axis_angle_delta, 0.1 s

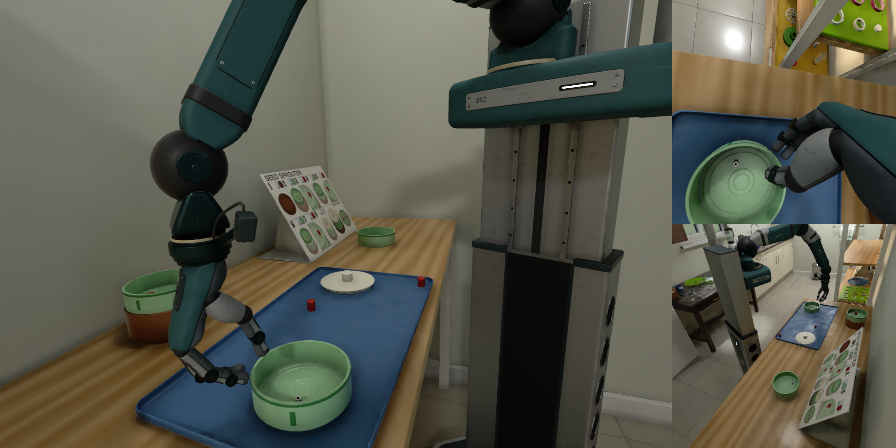R 567 -102 83, -58 12 -80, 79 -17 -60, 20, tips 15 30 124, 24 64 126, 6 64 125. Base. Camera 718 252 327, -64 -74 -22, -75 66 -5

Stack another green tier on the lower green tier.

position: 0.0 0.2 -0.2; rotation: -0.78 0.57 0.24 0.3; gripper: 1.9; thumb: 0.0 0.0 0.0; index: 0.0 0.0 0.0; middle: 0.0 0.0 0.0
base: 0.0 0.0 0.0
